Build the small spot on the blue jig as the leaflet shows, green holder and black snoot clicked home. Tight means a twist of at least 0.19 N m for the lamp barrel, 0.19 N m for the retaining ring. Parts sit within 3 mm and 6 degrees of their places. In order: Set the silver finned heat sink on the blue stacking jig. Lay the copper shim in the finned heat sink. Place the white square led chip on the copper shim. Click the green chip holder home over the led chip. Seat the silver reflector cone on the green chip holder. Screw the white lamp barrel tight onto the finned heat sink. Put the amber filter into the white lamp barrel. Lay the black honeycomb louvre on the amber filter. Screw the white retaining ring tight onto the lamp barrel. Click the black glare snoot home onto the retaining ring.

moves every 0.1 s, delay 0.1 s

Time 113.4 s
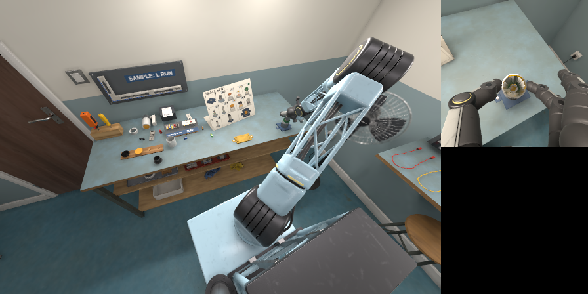C552 R631683470511576564598500483046t500463675i530595676m500533678r470596676e599544352

R499500500
R500500500
hold
hold
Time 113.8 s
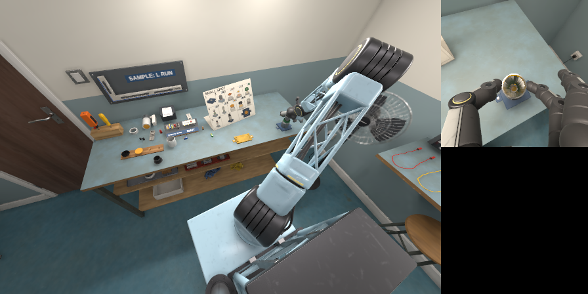C552 R631683470512576564598500482046t500463675i530595676m500533678r470596676e599544352

hold
hold
R500500501
hold
hold
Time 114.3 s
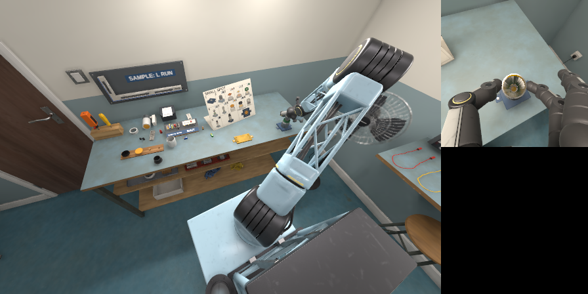C552 R631683470512576564598500483046t500463675i530595676m500533678r470596676e599544353

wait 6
R500501499
hold
hold
R499501500
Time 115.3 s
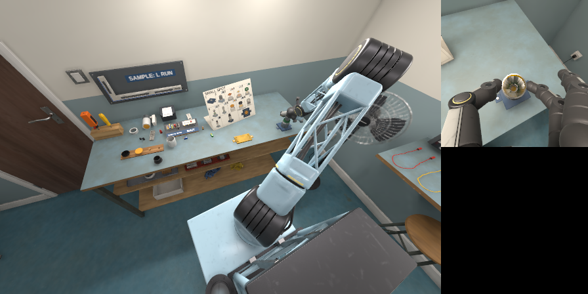C552 R632684470512576564598500483046t500463675i530595676m500533678r470596676e599544353

hold
hold
R500501500
hold
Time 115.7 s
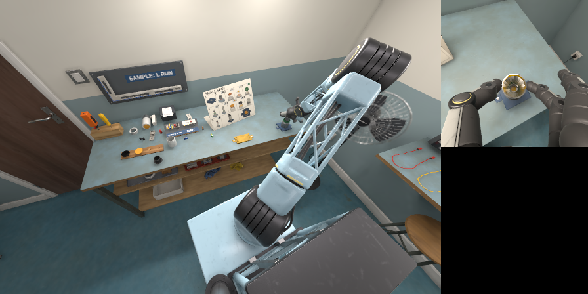C552 R631684470512576564598500483046t500463675i530595676m500533678r470596676e599544353

R500502500
hold
R500502500
hold
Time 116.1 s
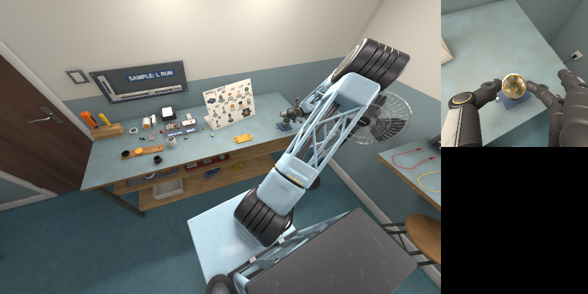C552 R631685470512576564598500483046t500463675i530595676m500533678r470596676e599545354

R500502500
hold
hold
hold
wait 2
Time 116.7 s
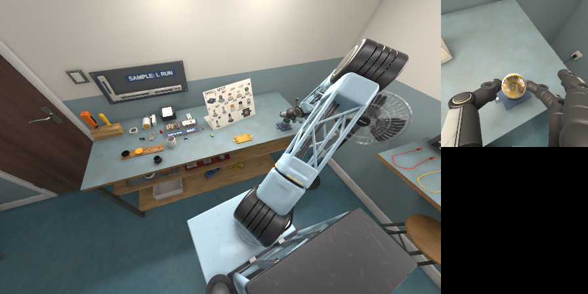C552 R631685470512576564598500483046t500464675i530595676m500533678r470596676e599545354

Rt500503500m500494499
Rt500499500m500499500
Rm500501500
Rt500499500
R500501500t500499500m500501500
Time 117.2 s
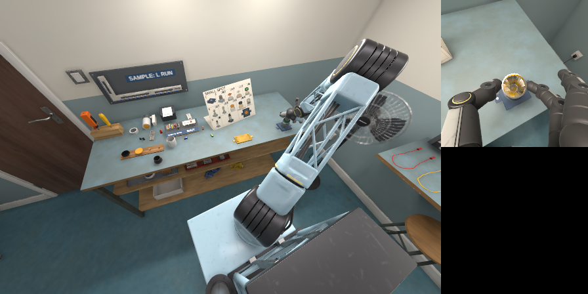C552 R631685470512576564598500482048t500462676i530595676m500534678r470596676e599545354

Rt500499500
hold
Rt500496500m500504500
Rt500492500i500514493m500508500r500514492
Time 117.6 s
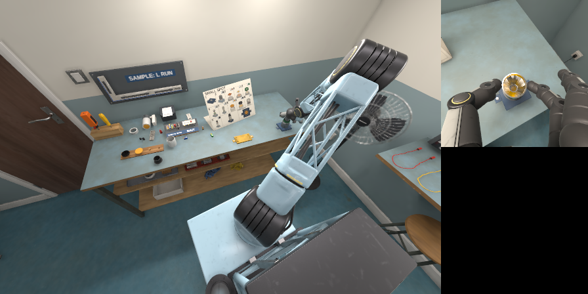C552 R632686470512576564598500483051t500461676i530595676m500536678r470596676e599545354

Ri500520489m500508500r500517490
Ri500520488r500518489
Ri500515489r500516489
Ri500511492r500512491
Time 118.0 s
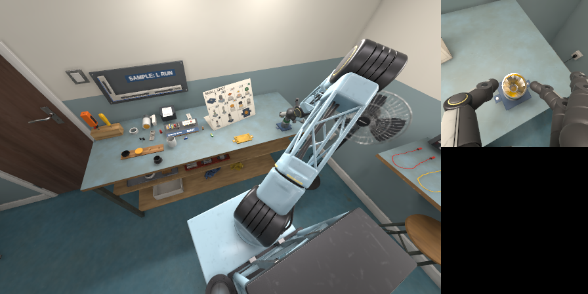C552 R632686470512576564598500483065t500455676i530615665m500543678r470614666e598545354

Ri500507494r500508494
hold
Ri500501498r500502498
Ri500504496
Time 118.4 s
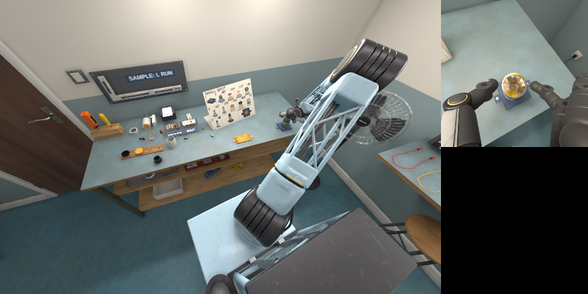C552 R632686470512576564598500483066t500454676i530621660m500544678r470623659e599545354

Rt500499500i500503497m500501500r500502498
R499497498t500495500i500503497m500505500r500503497
R498493496
R494486493500499499500i500503497
R488480490499496497500i500503497
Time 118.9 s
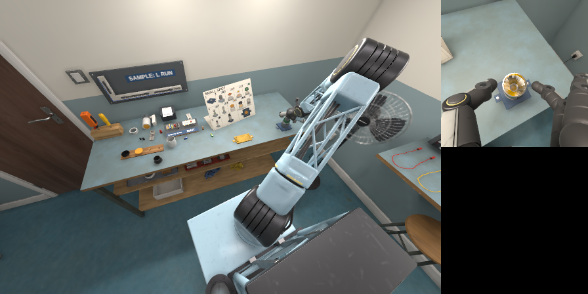C552 R631684469512576564598500483072t500451676i530619662m500547678r470622659e598544353

R473478489496491493500i500503497
R458481488494486489500i500503497
R446485490492482487500i500503497
R443488490491480486500
